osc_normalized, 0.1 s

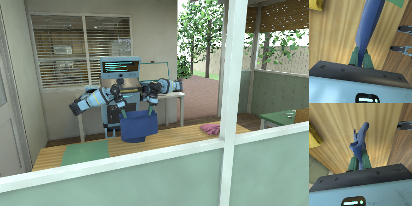R 480 -47 1069, -1 25 -97, -100 -1 0, 12. L 489 137 1071, 0 -26 -97, -100 -1 0, 14. Base. Camera 1878 -296 1547, -91 31 -26, 33 94 -2

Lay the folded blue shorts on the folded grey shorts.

[0.000, 0.000, 0.000, 0.000, 0.000, 0.000, 0.89, 0.000, 0.000, 0.000, 0.000, 0.000, 0.000, 0.87, 0.045, -0.106, -0.002]
